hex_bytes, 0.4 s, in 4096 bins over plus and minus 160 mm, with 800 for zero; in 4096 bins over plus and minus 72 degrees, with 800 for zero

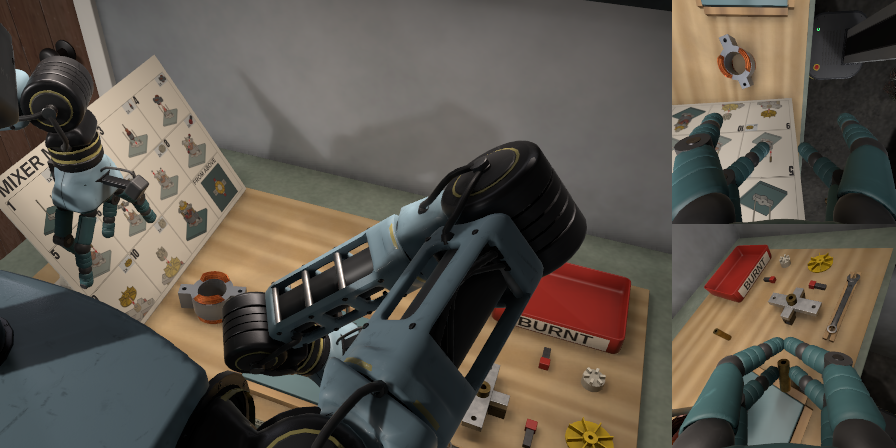R 57 677 520, 69 67 27, 9 29 -95, 0, tips 18 -7 130, 19 7 130, -19 13 131, -19 -13 131. L -314 569 654, 1 100 -1, -39 0 -92, 112, tips 19 64 132, 19 -71 129, -19 -24 131, -19 24 131. Base. Camera 780, -1 64 77, 100 1 0

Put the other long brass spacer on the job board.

7408119C681E8876CDFFF8008008008008008008008008008008008007FB7FD802800800800000800800800800800800800800800800800800800800800
